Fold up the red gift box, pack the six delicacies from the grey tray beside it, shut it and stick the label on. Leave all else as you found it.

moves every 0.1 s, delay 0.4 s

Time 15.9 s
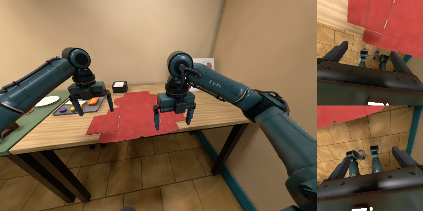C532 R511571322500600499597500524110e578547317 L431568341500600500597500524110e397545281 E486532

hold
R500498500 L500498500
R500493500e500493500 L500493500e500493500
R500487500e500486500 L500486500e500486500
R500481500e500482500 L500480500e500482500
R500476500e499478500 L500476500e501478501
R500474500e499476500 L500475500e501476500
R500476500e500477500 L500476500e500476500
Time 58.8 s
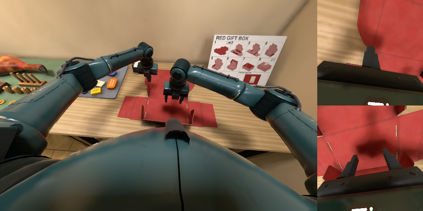C555 R515616333501600509599500488066e582566294 L482618382502599517599500488000e433556316 E507555

R501510500 L498492483
L496489477
L497486477
L498486477
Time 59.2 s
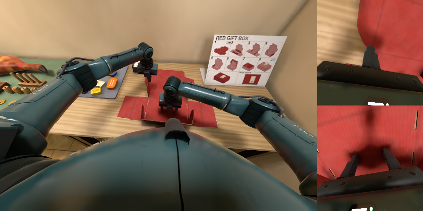C555 R512633331501600509599500488065e577573291 L482617382502598517599500488000e432556316 E507555

L497490474e480495496
L496494471
L497499470
L497504470498500500500
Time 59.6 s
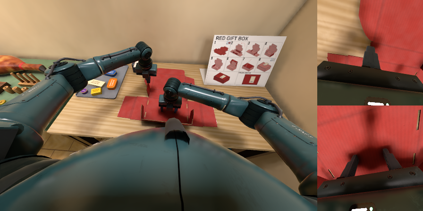C555 R512633331501600509599500488065e578573292 L481612374502598518599500488000e424556315 E507555

L496508470
L496512471
L496515472
L497516476
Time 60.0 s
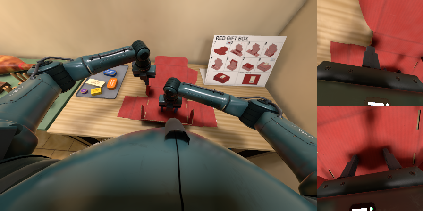C555 R512633331501600509599500488065e578573292 L480607363502598519599500488000e415554313 E507555

L498515482
L499514490
L499515496
R501498499 L499515499e500502499
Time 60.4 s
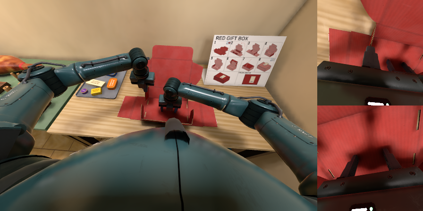C555 R512633331501600509599500488065e578573292 L479610351502598519599500488000e409556310 E507555

R501478499 L499514501
R501457501
R501448500e506476510 L499506501
R507455497503500500500
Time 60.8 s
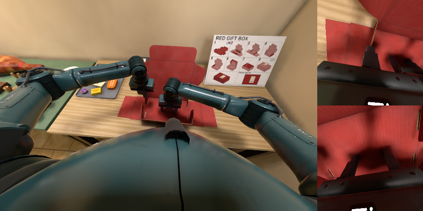C555 R512633332501600509599500488065e578573292 L478613346503598518599500488000e407559309 E507555

R517468493508500499500
R528482489512500498500
R534493487516500498500
R537499486517500498500
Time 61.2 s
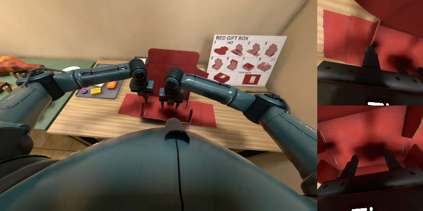C555 R512618330501600509599500488066e580567294 L478616345502598518599500488000e407559308 E507555

R537500485517500498500
R534506489516500498500
R528515497513500498500
R520527507508501499500e515505482
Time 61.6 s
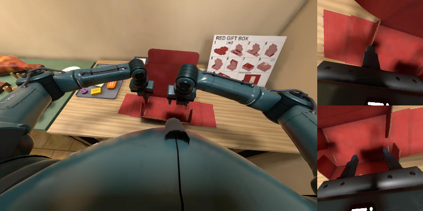C555 R523608326503596526599500488066e592564289 L478616345502598518599500488000e407559308 E507555

R511537517e503508492
R505538520501500499500e496511497
R502531516e494510500
R501523512
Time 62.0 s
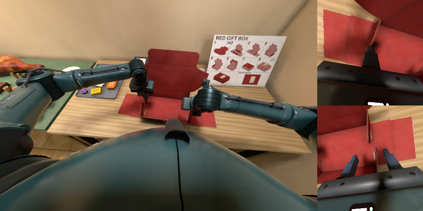C555 R537611322506587548599500488066e607565277 L478616345502598518599500488000e407559308 E507555

R501517510
R500511510
R501510509
R501510510
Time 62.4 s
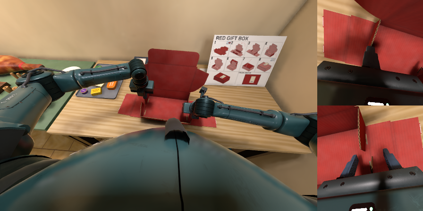C555 R541626329507586551599500488066e607569275 L478616345502598518599500488000e407559308 E507555

R502509511
R501508511501500500500
R501506511
R501504509
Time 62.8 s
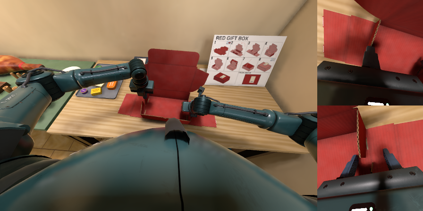C555 R541630334506586551599500488066e605570276 L478616345502598518599500488000e407559308 E507555

hold
hold
hold
R501505501500500500460
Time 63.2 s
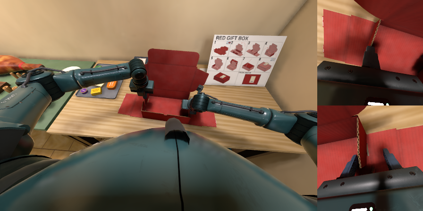C555 R542632338506586551599500488066e604570277 L478616345502598518599500488000e407559308 E507555

R501505501500500500460
R500505501500500500460
R500505501500500500460
R500505500500500500460
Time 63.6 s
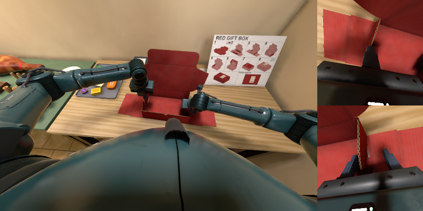C555 R542632339506586551599500488065e604570277 L478616345502598518599500488000e407559308 E507555

R501505500499501500465
R500505499
R500505499500500500500
hold
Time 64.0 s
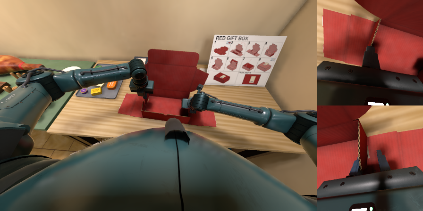C555 R542632340506585552599500488029e604570277 L478616345502598518599500488000e407559308 E507555

hold
hold
hold
hold
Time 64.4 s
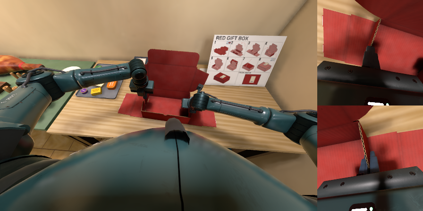C555 R542632340506586551599500488003e604570277 L478616345502598517599500488000e407559308 E507555

hold
hold
R500506500
hold
R501507500
hold
R501508500
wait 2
L492486503498500500540
L481472505496501499540
L469476506494502497540
L459490506492502497540
L454498508491502497537
L456503508491502497500
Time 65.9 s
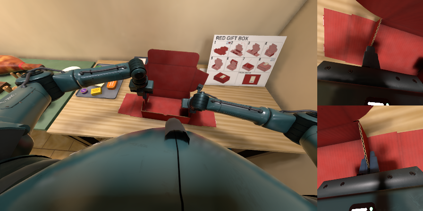C555 R542632340506586551599500488002e604570277 L477614345502599517599500488001e406558308 E507555

L461515506493502497500
L468528505495501498500e488503488
L477539504e495507493
L487543503
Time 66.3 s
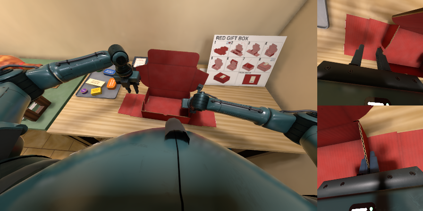C555 R542632340506586551599500488002e604570277 L460607348507600506599494485037e395553302 E507555

L494536501
L499524501
L500519501
L501518500
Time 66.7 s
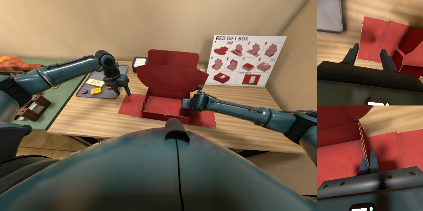C555 R542632340506586551599500488002e604570277 L446618350511599498598489484056e390555297 E507555

L500511500
L500506500500501500500
hold
hold
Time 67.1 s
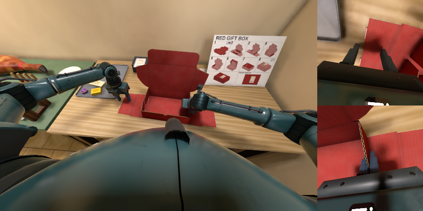C555 R542632340506586551599500488002e604570277 L445630350510599498598489484056e391560296 E507555

L505503500
L509501499
L514500498
L514500498
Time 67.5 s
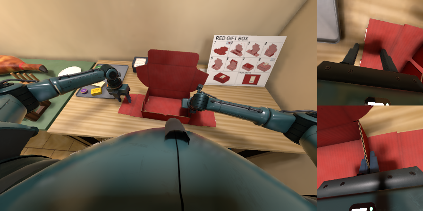C555 R542632340506586551599500488002e603570277 L445631350510600499598490484056e391560297 E507555

L508499500
L507498500
L507496500
L507493500
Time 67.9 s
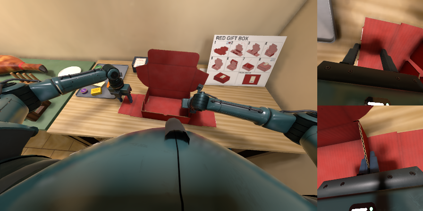C555 R542632340506586551599500488002e604570277 L448631350510600499598490484056e392561297 E507555

L508490499
L508488499
L510486499
L513485499
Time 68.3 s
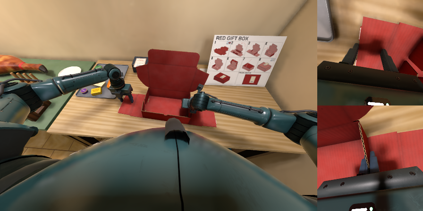C555 R542632340506586551599500488002e604570277 L448631350509600499598491484058e393561298 E507555

L510485500
R500508499 L509486500
L513486499
L516487498
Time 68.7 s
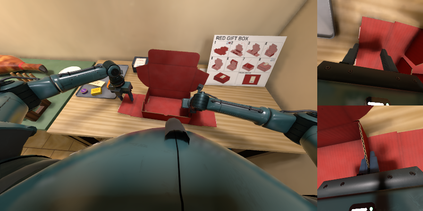C555 R542632340506586551599500488002e604570277 L450626349510600499598490483056e393559298 E507555

L518490498e508495508
L518493498
L511501499500500503500
L503508500501500505500
